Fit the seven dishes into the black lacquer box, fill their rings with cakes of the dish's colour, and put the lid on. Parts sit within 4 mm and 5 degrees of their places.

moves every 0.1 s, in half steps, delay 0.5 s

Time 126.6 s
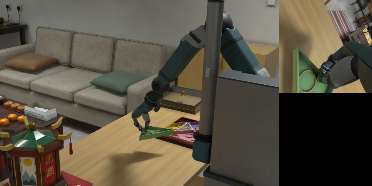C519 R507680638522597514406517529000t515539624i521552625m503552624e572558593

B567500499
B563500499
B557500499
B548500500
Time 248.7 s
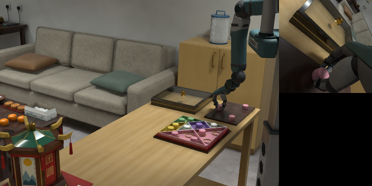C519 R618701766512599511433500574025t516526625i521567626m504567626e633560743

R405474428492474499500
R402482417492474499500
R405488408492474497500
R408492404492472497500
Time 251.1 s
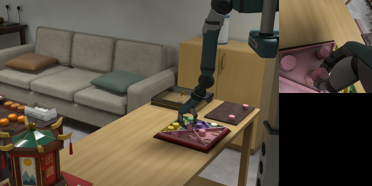C519 R563693677521598503402521503025t516526625i521567626m504567626e591548678

R500514500
R498530502
R498536502
R498530502
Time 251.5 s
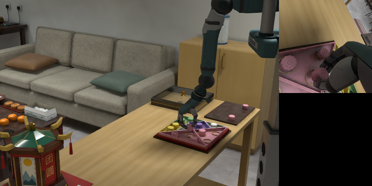C519 R563693677521598503402521503025t516526625i521567626m504567626e591548678

R496518502
R495508505
R494502503
R498502500
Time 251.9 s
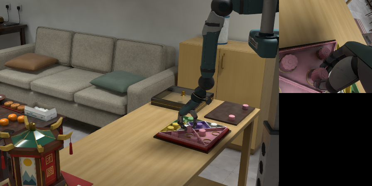C519 R562696677521598503402521503025t516526625i521567626m504567626e591551678

R500502500
hold
hold
hold
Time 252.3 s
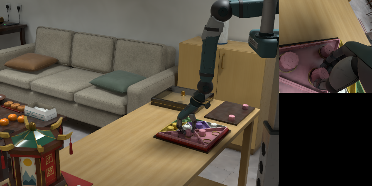C519 R562700678521598503402521503025t516526625i521567626m504567626e591555678

Rt499493499i500508499m500507499
R502498500t499492499i500509499
R502494500t499492499
R502490500t500497500i500502500m500502500
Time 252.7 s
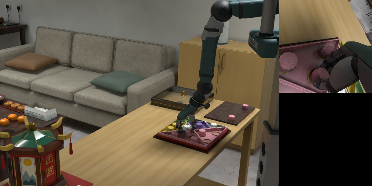C519 R561700678521598503402521503025t516526625i521567626m504567626e591556678

R500476500t500501500
R506464497
R533472492500498500500
R559490487
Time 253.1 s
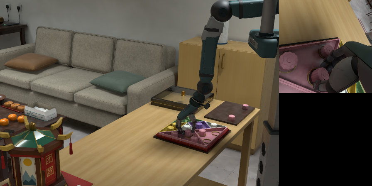C519 R561700678521598503402521503035t515522624i521572625m504571625e591555678

R549506490
hold
R503490506
R502466518500504500500
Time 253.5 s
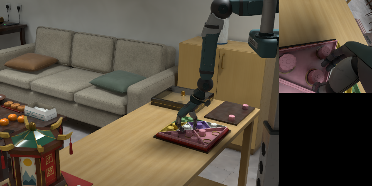C519 R562696678521598503402520503039t515520624i521574625m504573625e591551678

R510452549500512502500
R518450585500522504500
R527460612502528504500
R537472625502532504500
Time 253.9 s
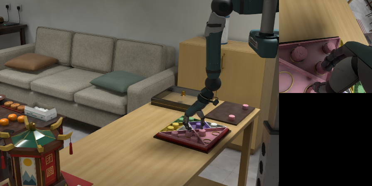C519 R570695676520598503402520502039t515520624i521574625m504573625e591550677

R547482629503534506500
R555486627505534505500
R565490623505534505500
R572494620504534504500
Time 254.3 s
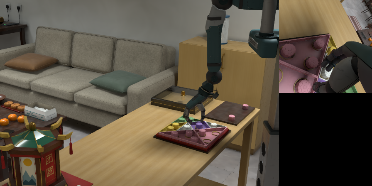C519 R572687685519598502402519510039t515520624i521574625m504573625e592542685

R582498617504536504500
R590498612506536503500
R599500603506536503500
R604500597506534503500
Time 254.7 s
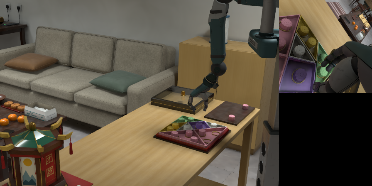C519 R580682710516599499407515533039t515520624i521574625m504573625e599538705

R609502590506534501500
R614504583506536501500
R619506575508536501500
R624506566508536501500
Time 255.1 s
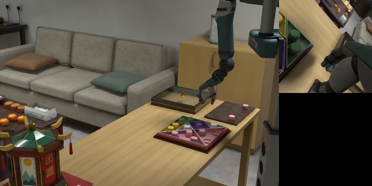C519 R594682733512599498418511556039t515520624i521574625m504573625e611538724

R629510555508536501500
R630514547506536499500
R621522536506532499500
R604530526506526499500
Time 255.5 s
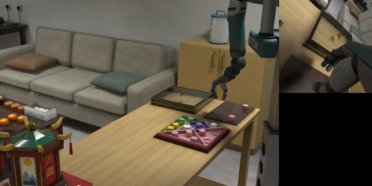C519 R615682751510599499434507575039t515520624i521574625m504573625e627539739

R568536514504516500500
R535536506502508500500
R512524503
hold
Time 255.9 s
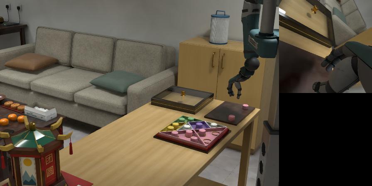C519 R640684763509600502455503589039t515520624i521574625m504573625e647543750

hold
R502500500500500500500
R500500500
hold
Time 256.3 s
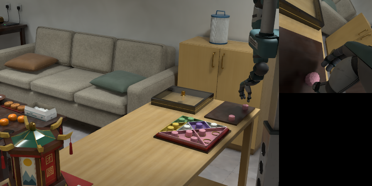C519 R654690767509600503468500595039t515520624i521574625m504573625e659550754

R500510502
R501528508
R501542510
R501546506
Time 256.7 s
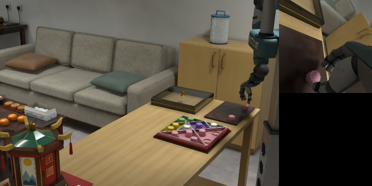C519 R655692767510599503468500595039t515520624i521574625m504573625e660552754

R502534500
R502516498
hold
R500500500
hold
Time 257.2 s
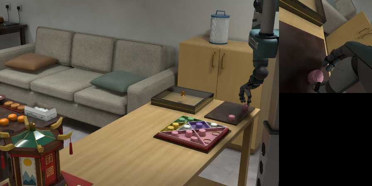C519 R655697769510599503468500595039t515520624i521574625m504573625e660556754

Rt501505501i500497501m500497501
hold
Rt501505500m500497500
Rt500504500i500496500m500496500
Ri500495500m500496500
Rt500502500m500496500
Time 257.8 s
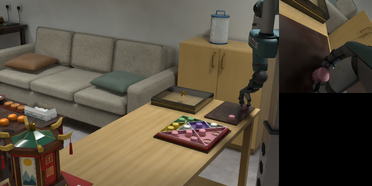C519 R655701769510599503468500595039t515520624i521574625m504573625e660561753

hold
hold
Ri500499499
hold
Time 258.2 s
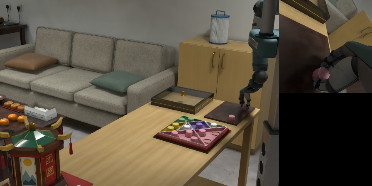C519 R655701769510599503468500595030t516525625i521571626m504570626e660561753

hold
R500482500
R498462498
R483448494500494500500
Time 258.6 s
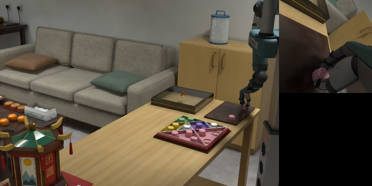C519 R655701769510599503468500595026t516526625i521567626m504567626e660561753

R466448486498488500500
R434454471496480498500
R408464454494472499500
R394474440494466499500
